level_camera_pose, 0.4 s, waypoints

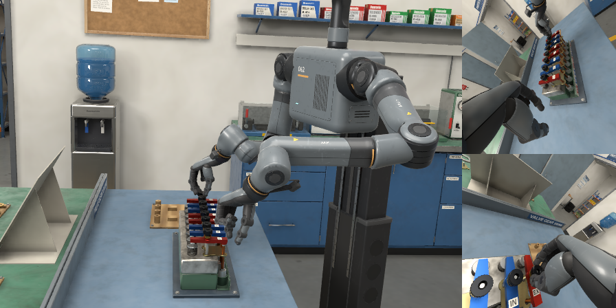R -69 541 1735, 1 100 0, -80 1 59, 17, tips 17 31 123, 25 64 124, 6 64 124, -13 42 57. L 31 502 1262, -13 98 -11, 66 0 -75, 13, tips 16 -26 123, 25 -67 125, 6 -43 74, -13 -40 67. Base. Camera 719, 1 23 97, 100 -5 0
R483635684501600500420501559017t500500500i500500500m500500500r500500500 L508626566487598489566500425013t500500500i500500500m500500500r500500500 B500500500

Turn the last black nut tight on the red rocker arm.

R483635684500600501431500572002t501509498i500496499m500499500r500501499
